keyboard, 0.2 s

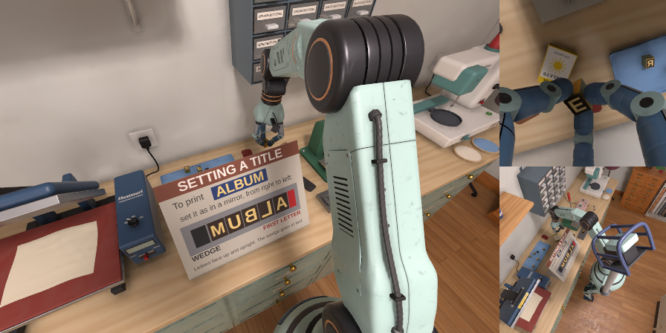R 50 503 578, -8 100 -4, -92 -5 38, 15, tips 0 -18 146, 8 5 145, -16 10 146. Base. Head -25 47. Camera 1570, 0 74 68, 100 0 0

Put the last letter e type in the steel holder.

> d58 f3 w7 k3 e6 j2 x15
